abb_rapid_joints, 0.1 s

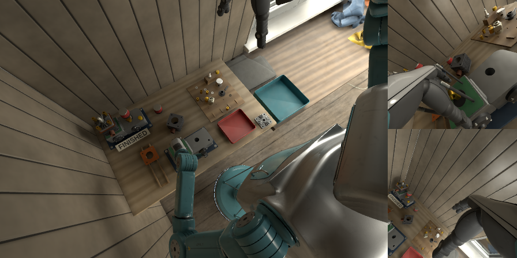R joints 144 -4 -76 51 -87 109 -123, 408 31 717, 0 0 -100, 100 0 0, 96, tips 15 -12 123, 21 106 124, 4 106 125. L joints 11 42 -29 119 17 -69 38, 430 245 110, 3 1 -100, -100 8 -3, 68, tips 15 10 124, 15 -103 124, 6 -43 74. Torso joints 404. Base. Camera 197 298 993, 30 -19 -94, -59 -80 -3
T_ROB_R: MoveAbsJ [144.3,-4.2,-76.0,51.0,-87.1,108.7,-122.6], vmax, fine, tool0;
T_ROB_R: g_MoveTo 96.0;
T_ROB_R: Set_thumb [15.0,-12.0,123.1];
T_ROB_R: Set_index [21.2,105.6,124.3];
T_ROB_R: Set_middle [4.0,106.3,125.3];
T_ROB_L: MoveAbsJ [11.0,41.8,-29.2,118.9,16.6,-69.2,38.2], vmax, fine, tool0;
T_ROB_L: g_MoveTo 67.9;
T_ROB_L: Set_thumb [15.0,9.9,123.7];
T_ROB_L: Set_index [15.4,-102.8,124.4];
T_ROB_L: Set_middle [6.4,-43.2,74.1];
Set_torso [404.3];
Set_base [0.0,0.0,0.0];

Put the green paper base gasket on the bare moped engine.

T_ROB_L: MoveAbsJ [13.0,42.8,-27.7,123.2,19.1,-74.8,38.6], vmax, fine, tool0;
T_ROB_L: g_MoveTo 68.4;
T_ROB_L: Set_thumb [14.8,10.0,124.0];
T_ROB_L: Set_index [15.4,-103.1,124.3];
T_ROB_L: Set_middle [6.5,-44.2,76.0];
Set_base [-0.1,-0.1,0.0];
